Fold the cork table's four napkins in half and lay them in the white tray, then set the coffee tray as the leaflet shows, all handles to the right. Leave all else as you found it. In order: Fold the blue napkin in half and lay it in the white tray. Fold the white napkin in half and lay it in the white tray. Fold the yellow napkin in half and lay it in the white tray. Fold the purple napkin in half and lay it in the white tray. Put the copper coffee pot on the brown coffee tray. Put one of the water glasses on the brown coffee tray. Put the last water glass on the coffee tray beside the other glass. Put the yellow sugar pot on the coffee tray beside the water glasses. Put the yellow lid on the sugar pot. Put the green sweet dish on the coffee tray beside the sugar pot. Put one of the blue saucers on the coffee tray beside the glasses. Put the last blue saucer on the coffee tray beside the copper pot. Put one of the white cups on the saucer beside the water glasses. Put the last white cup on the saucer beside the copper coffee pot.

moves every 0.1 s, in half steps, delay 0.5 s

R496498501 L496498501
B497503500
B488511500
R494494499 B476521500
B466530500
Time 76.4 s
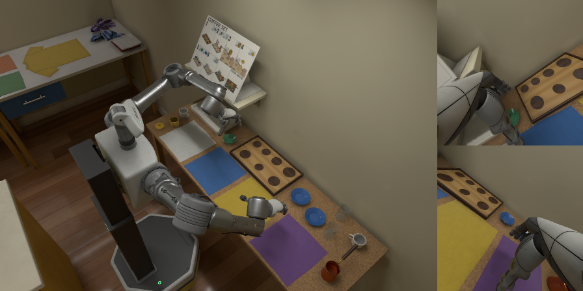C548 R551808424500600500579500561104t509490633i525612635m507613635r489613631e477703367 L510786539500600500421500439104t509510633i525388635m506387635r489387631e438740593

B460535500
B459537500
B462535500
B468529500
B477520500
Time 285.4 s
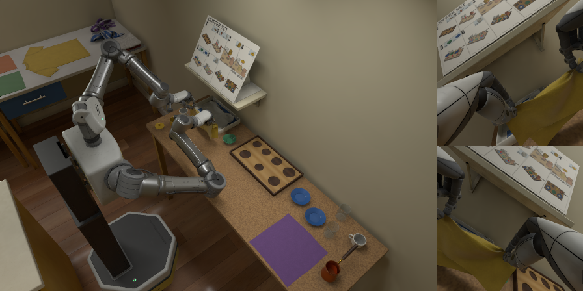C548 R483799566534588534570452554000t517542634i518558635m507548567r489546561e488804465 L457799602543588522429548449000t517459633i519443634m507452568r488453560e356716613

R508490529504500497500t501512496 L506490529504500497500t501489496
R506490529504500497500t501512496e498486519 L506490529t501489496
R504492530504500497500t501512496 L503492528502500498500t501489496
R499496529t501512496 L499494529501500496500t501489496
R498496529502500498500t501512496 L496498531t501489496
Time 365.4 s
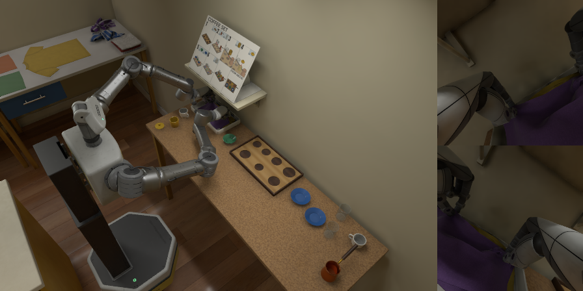C548 R505828609533588534570453553000t517541635i518556635m507547571r489545563e480796489 L484826646542588522428547449000t517459633i518442634m507452571r489455563e375742614

Rm500500502
Rm500500502
hold
R502496500500498500500 L502496500
R506494501 L505494503
R507490503 L507490503
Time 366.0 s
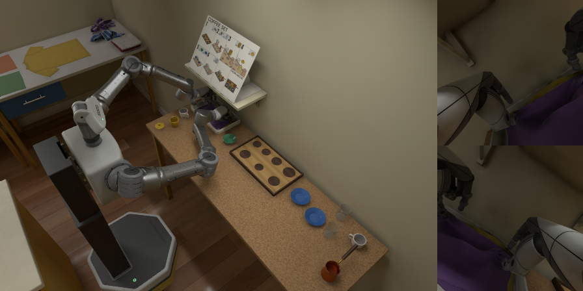C548 R505828609533588534570453553013t515530634i516572635m507547579r489543571e480796489 L484826646542588522428547449013t515470634i516428636m507453580r489456572e375742614

R505486503502500498500 L506486501502498498500
R502482500503500495500 L502482500503498495500
R501480496503500495500 L497482496503500495500
R499480496 L495482493504500497500
R495480495502500498500 L492482491504500497500
R495480493502500498500 L490482490
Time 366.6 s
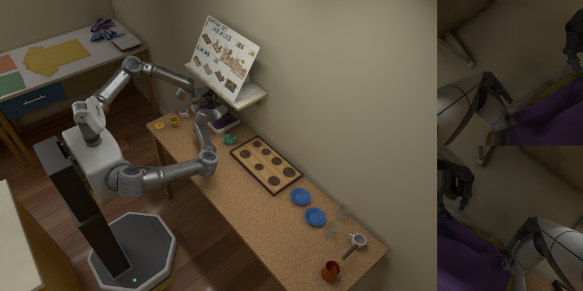C548 R506827610533588535570453554013t515530634i516572635m507547580r489543571e480795489 L486825648542588522428547449013t515470634i516428636m507453580r489456572e376741614

R495480493502500498500 L490484490
R495480493502500498500 L490484490502500498500
R495482493 L490486490
R495484495502500500500 L492486489
R495486495 L494488491
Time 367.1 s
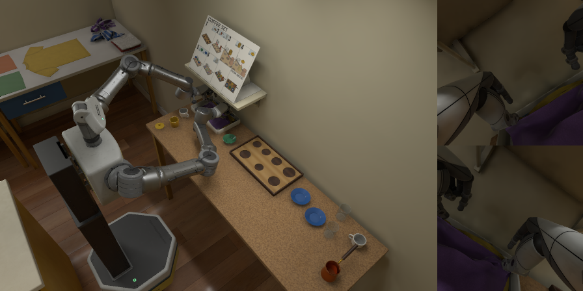C548 R506822610536586536568449553013t515530634i516572635m507547580r489543571e480794489 L485821647545586524430551450013t515470634i516428636m507453580r489456572e373740615

R497490494 L495492493502500498500
R499494494
R499496496 L497496496500500500500
hold
hold
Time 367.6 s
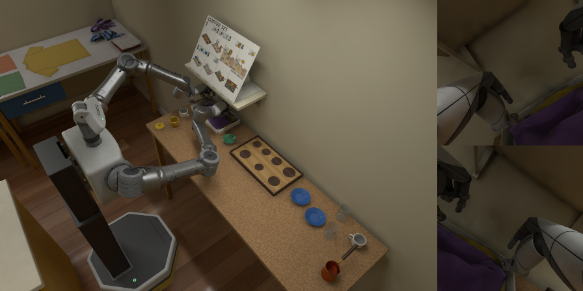C548 R505818609537585537567448552013t515530634i516572635m507547580r489543571e481793488 L482817645546585525431552450013t515470634i516428636m507453580r489456572e369738616

hold
R497502494 L497502496
R497506493 L493506497
R496508491e502502498 L491508496
R494510489 L489508496
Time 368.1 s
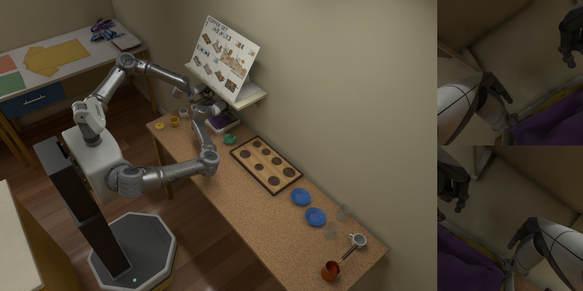C548 R504817608537585537567448552013t515530634i516572635m507547580r489543571e482792488 L482817645547585525431553450013t515470634i516428636m507453580r489456572e368738616

R491512487 L487510496500500502500
R491514487 L487512496
R493516487 L487514496498500500500e495520507
R493518487 L487514498e490528510
R498516492 L494514501500502500500e499526506
R506514499498500500500 L498514502500502502500e504518501
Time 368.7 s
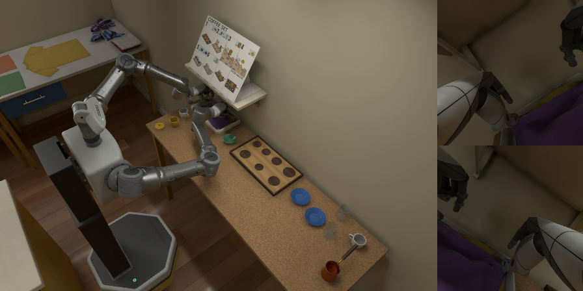C548 R504819607537585537567448552013t515530634i516572635m507547580r489543571e482793486 L480819644547585525431553450013t515470634i516428636m507453580r489456572e367739617

R511512504498500502500 L507512505
R514510508 L512510508498500502500
R514508508 L512508510
R516506507 L512506508
R516504509498500502500 L512504508
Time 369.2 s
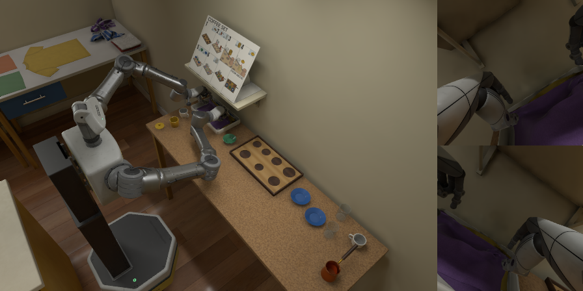C548 R502824605537585537567448552013t515530634i516572635m507547580r489543571e482797484 L477823645546585524430552450013t515470634i516428636m507453580r489456572e364743619

R516502511 L514502509500500500500
R516500511 L516502509498500502500
R516500509 L516500509e523510491
R516498509 L516496507e521514494
R514496509500500500500 L512496508e515514495
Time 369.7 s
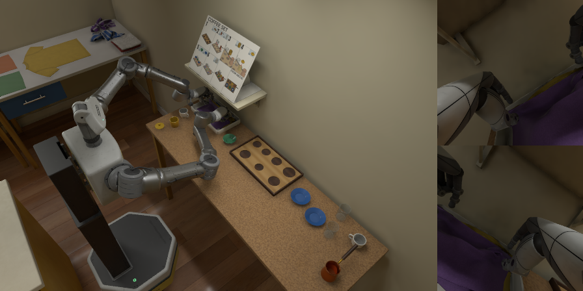C548 R506827607536586537568449553013t515530634i516572635m507547580r489543571e481797486 L480827647545586523429550450013t515470634i516428636m507453580r489456572e367746618

R509490506 L507486503e512508498
R505484503 L501480496502500498500e502502500
R498478498502500498500 L494478491e498496500
R493476493504500497500 L491480487502500498500
R488478492e504490499 L493482487
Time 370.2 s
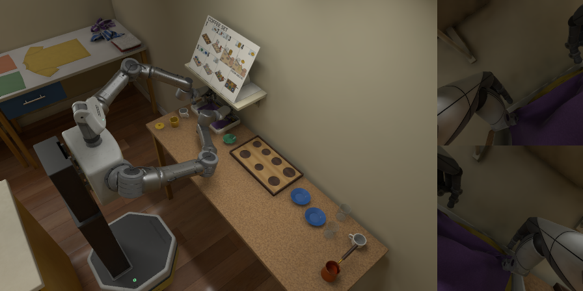C548 R511828611535587536569450553013t515530634i516572635m507547580r489543571e479796489 L484828650544587522429549449013t515470634i516428636m507453580r489456572e372747617

R488482492 L493484485
R488482490 L493484485
R488482490500500498500 L491484485502500500500
R488482492 L491484487
R489484494502500500500 L493488487
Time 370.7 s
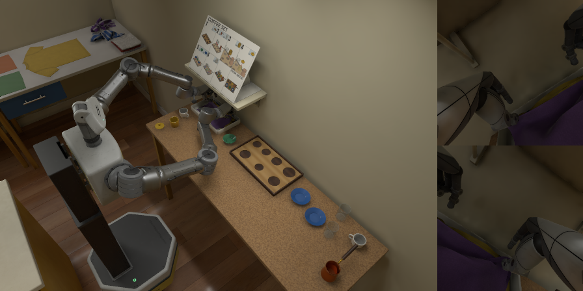C548 R511824612536586536568449553013t515530634i516572635m507547580r489543571e479794490 L485823650545586523429550450013t515470634i516428636m507453580r489456572e370746617

R493488493 L496490491500500498500
R495492495 L497492493
hold
hold
hold
